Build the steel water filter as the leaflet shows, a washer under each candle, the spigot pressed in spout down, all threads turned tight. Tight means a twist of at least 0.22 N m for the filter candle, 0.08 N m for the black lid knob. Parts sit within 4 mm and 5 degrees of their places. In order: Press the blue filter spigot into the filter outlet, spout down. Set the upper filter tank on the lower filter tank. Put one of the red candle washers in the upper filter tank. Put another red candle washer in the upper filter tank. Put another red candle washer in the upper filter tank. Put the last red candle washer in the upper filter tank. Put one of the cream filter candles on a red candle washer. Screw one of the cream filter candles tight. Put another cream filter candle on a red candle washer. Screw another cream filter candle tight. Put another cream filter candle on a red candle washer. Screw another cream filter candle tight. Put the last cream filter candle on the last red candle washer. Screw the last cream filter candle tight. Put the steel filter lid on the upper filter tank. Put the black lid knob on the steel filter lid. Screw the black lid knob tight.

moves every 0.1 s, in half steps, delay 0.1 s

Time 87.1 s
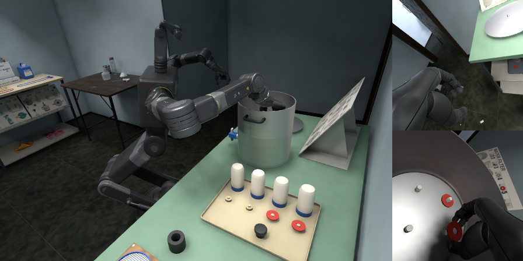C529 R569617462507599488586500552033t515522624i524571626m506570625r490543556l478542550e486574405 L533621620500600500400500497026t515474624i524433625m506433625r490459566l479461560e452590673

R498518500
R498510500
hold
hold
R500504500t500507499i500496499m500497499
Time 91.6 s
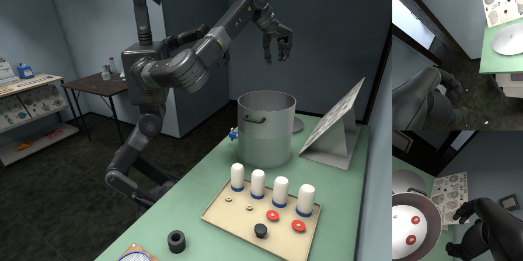C529 R569548462508599488586499552046t514516624i524577625m506577625r490540566l479539559e493540414 L533585620501600500400501497026t515474624i524433625m506433625r490459566l479461560e452555672

R502464500e509476507 L500464500e502466498
R502466500500500502500e509480505 L498466500e500470498
R500470498e509480505 L498468500e498468500
R500476498e508486503 L500476500e498470500
R500488500e508500503 L500486500e498486500
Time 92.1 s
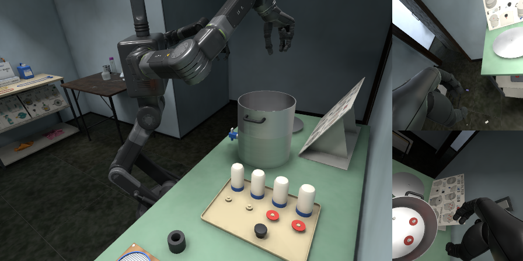C529 R569540462507599488586500552046t514516624i524577625m506577625r490540566l479539559e495535415 L533577620500600500400500497026t515474624i524433625m506433625r490459566l479461560e452546672

Re509510505
L498498498
R498496500
hold
hold
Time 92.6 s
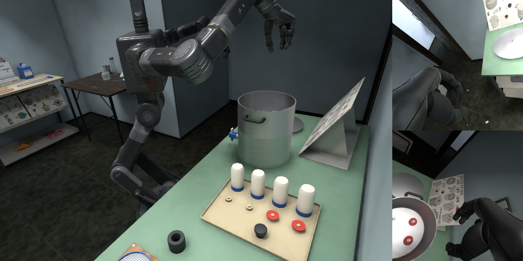C529 R569539462507599488586500552046t514516624i524577625m506577625r490540566l479539559e496536416 L533576620500600500400500497026t515474624i524433625m506433625r490459566l479461560e452546672

R492528472500506500500t501498500i500502500m500502500
R486558443502512500500
R482584420504516501500t500498500
R479588414506516501500
R479592414506516501500
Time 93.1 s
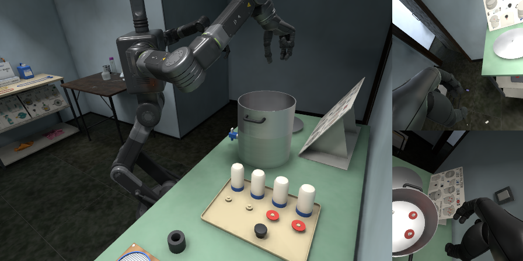C529 R567552451506599489589500545049t515515625i524579625m506579626r490540566l479539559e484543407 L534576620500600500400500497026t515474624i524433625m506433625r490459566l479461560e452546672

R479594414504518501500
R481594414504518501500
R481594414504518501500
R481594416504518501500
R481594416504518501500
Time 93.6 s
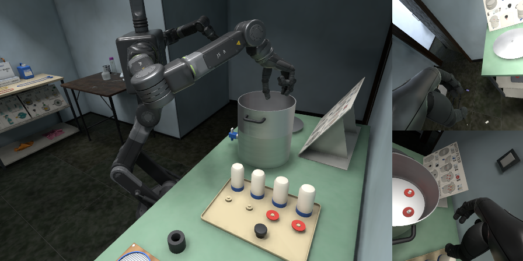C529 R562575430503600492595499531050t515514625i524579625m506579626r490540566l479539559e465547400 L533576620500600500400500497026t515474624i524433625m506433625r490459566l479461560e452546672

R481594414504518501500
R481594412504518501500
R481594414504518501500
R481592416504518501500
R481594416504518501500
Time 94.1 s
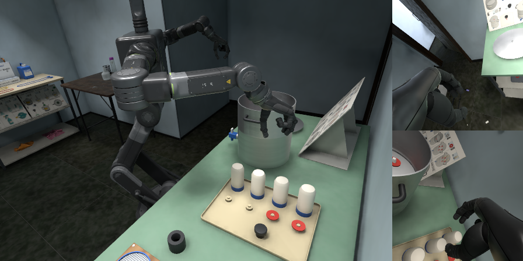C529 R557600408502600496599499515050t515514625i524579625m506579626r490540566l479539559e455546398 L533576620500600500400500497026t515474624i524433625m506433625r490459566l479461560e452546672

R481594414504518501500
R484596421504518501500
R485594429502516500500
R488584446502512500500
R491570464
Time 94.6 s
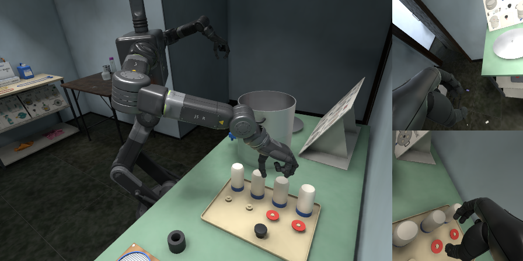C529 R552624388501600499600499501050t515514625i524579625m506579626r490540566l479539559e456550398 L533576620500600500400500497026t515474624i524433625m506433625r490459566l479461560e452546672

R497562481500504500500
R499562492e523520506
R499560496
R500552498
R498534500
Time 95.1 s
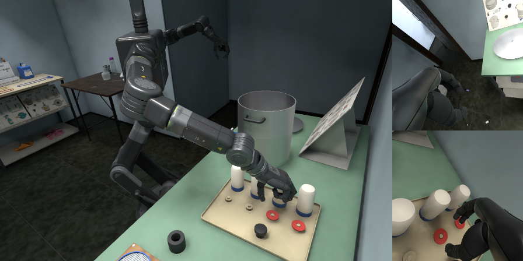C529 R551640384500600500600500498050t515514625i524579625m506579626r490540566l479539559e461555399 L533576620500600500400500497026t515474624i524433625m506433625r490459566l479461560e452547672

hold
hold
hold
hold
hold
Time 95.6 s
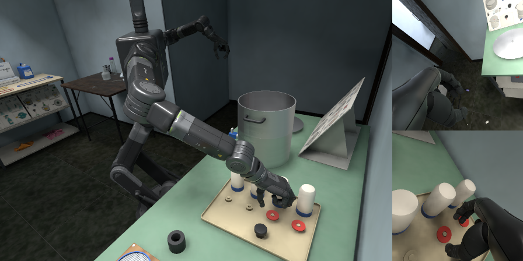C529 R551643384500600500600500498050t515514625i524579625m506579626r490540566l479539559e462556400 L533576620500600500400500497026t515474624i524433625m506433625r490459566l479461560e452547672

R502498502
hold
R501498504
R502498502
hold
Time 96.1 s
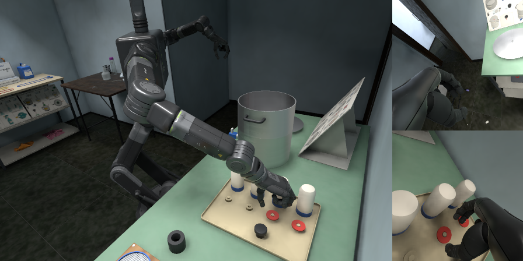C529 R551643385500600500600500498050t515514625i524579625m506579626r490540566l479539559e462556400 L533576620500600500400500497026t515474624i524433625m506433625r490459566l479461560e452547672

hold
R500520500500502502500
R502542500
R502550502
R502542500t500503500i500497500m500497500
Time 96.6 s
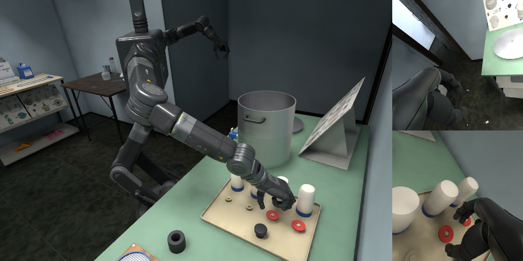C529 R552648385500600500600500497050t515514625i524579625m506579626r490540566l479539559e465560401 L533576620500600500400500497026t515474624i524433625m506433625r490459566l479461560e452547672

R500534500t500506500i500495500m500495500
R500528502i500495500m500495500
R500514500t500505500i500495500m500495500
Rt500504500i500495500m500495500
R500498500t500504500i500495500m500495500
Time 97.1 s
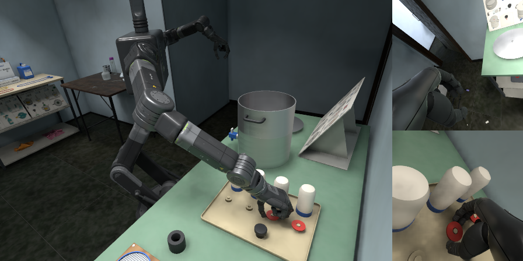C529 R552656384500600500600500497037t515521625i524572625m506573626r490540566l479539559e467564403 L533576620500600500400500497026t515474624i524433625m506433625r490459566l479461560e452547672

Rt500499500i499500500m500494500
Rt500504499i499499500m500498499
Rt501510498i499497499m500498498r500500498l500500498
Rt501512498i500495499m500498498r500500497
Rt500510498r500500497l501500497
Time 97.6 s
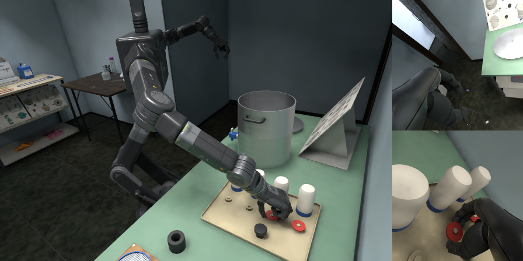C529 R552656384500600500600500497034t515522624i523571625m506571625r490541565l479539558e467564403 L533576620500600500400500497026t515474624i524433625m506433625r490459566l479461560e452547672

Rm500496499r500500497
R500486502r500500497l501501498
R502462502r500500497l500500498
R501436504
R499422506t501509499r500501497l500500498
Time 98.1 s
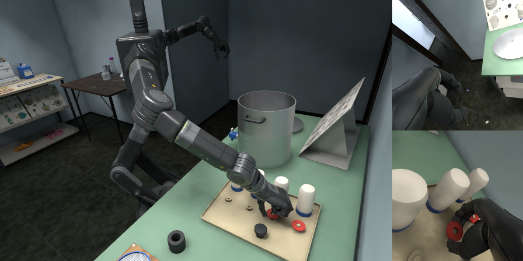C529 R552651385500600500600500497034t515522624i524571625m506571625r490540560l479540555e465560401 L533576620500600500400500497026t515474624i524433625m506433625r490459566l479461560e452547672

R499422508
R501428508r500501497l500501498
R502430512
R503426521
R504416537t501509498r500501499l500501499
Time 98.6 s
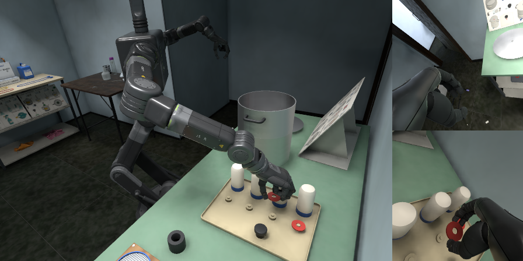C529 R552633387500600500600500497034t515522625i524571625m506571625r490541557l478540552e458551398 L533576620500600500400500497026t515474624i524433625m506433625r490459566l479461560e452547672

R507408560
R510408580500498500500
R512414595t501511498i499493499m500495499r499501499
R511422599502498500500t501512498m500494499
R511424603502498500500t501513497i499492498
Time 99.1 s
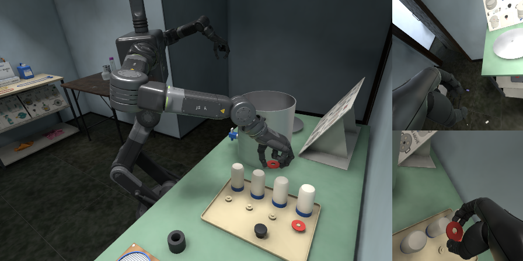C529 R554612404500600499600500498033t515522624i524571626m506570625r490543556l478541551e454546397 L533576620500600500400500497026t515474624i524433625m506433625r490459566l479461560e452547672

R511424603
R512424603
R511424601
R511428597500498500500e545502507
R510440582
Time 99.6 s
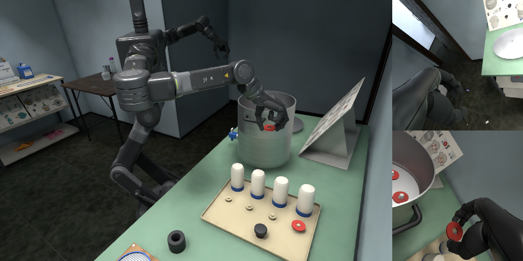C529 R556593429500600500600500499033t515522624i524570625m506570625r490543556l478541551e461547399 L533576620500600500400500497026t515474624i524433625m506433625r490459566l479461560e452546672

R508456566
R506474555502498502500
R507482560t501509498i499495499m500496499
R509490576
R511494599500498500500
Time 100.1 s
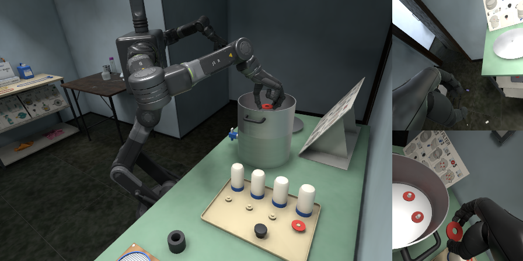C529 R558584446500600500600500500033t515522624i524570625m506570625r490543556l478541551e472549402 L533576620500600500400500497026t515474624i524433625m506433625r490459566l479461560e452546672

R512496617
R513498625500498500500
R513498625500498500500
R511498623t501511498i499494499e592508563
R511498611t501509499i499495499e581504563
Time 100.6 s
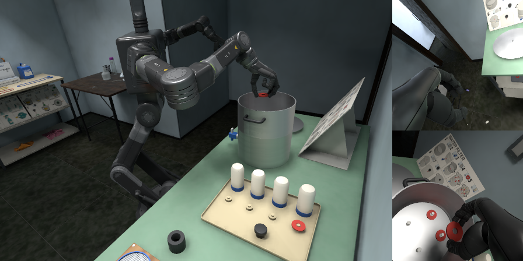C529 R562584476500600500600500502033t515522624i524570625m506570625r490543556l478541551e494553414 L533576620500600500400500497026t515474624i524433625m506433625r490459566l479461560e452547672

R509498586t501510498e563502554
R505498557500498500500t501509499
R500500526
hold
hold
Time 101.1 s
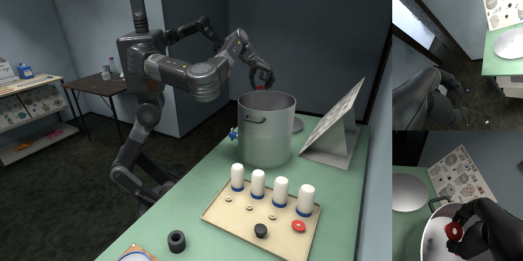C529 R563584492500600500600500502034t515522625i523571625m506570625r490543556l478541551e503553422 L534576621500600500400500497026t515474624i524433625m506433625r490459566l479461560e452547672

hold
hold
hold
R498500498
R499500496
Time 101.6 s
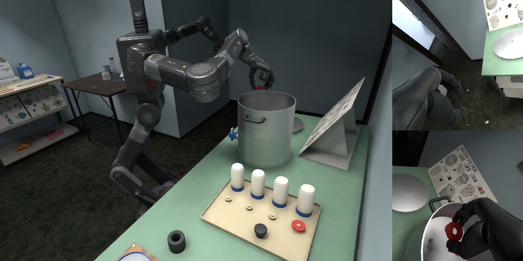C529 R563584492500600500600500503034t515522625i523571625m506570625r490543556l478541551e503553422 L533576620500600500400500497026t515474624i524433625m506433625r490459566l479461560e452547672

hold
hold
hold
R498522498
R498550498
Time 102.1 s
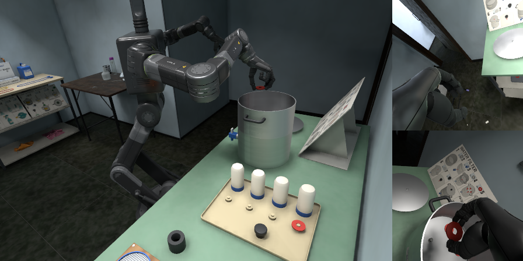C529 R563584492500600500600500503034t515522625i523571625m506570625r490543556l478541551e503554422 L533576620500600500400500497026t515474624i524433625m506433625r490459566l479461560e452547672

R498574498
R498586498
R498590498
R498590498
R500582500e490530500
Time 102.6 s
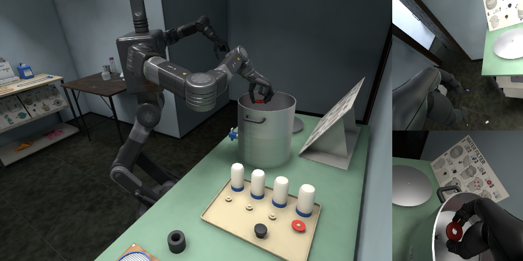C529 R563604491499600500600501503034t515522625i523571625m506570625r490543556l478541551e500563421 L533576620500600500400500497026t515474624i524433625m506433625r490459566l479461560e452547672

R500570500t500510498i500495499e492524501
R498550500e494516501
R496534497
R498520498
R498518500
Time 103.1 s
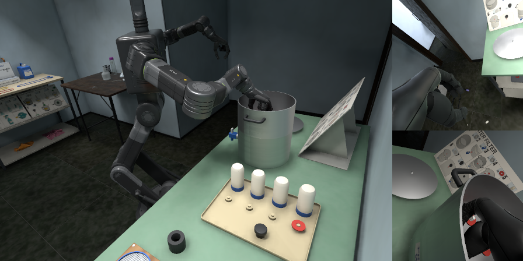C529 R563618491500600500600500503033t515522625i524571625m506570625r490543556l478541551e498567422 L533576620500600500400500497026t515474624i524433625m506433625r490459566l479461560e452546672

R500512500
hold
hold
hold
R498502498t500505499i500498499m500498499
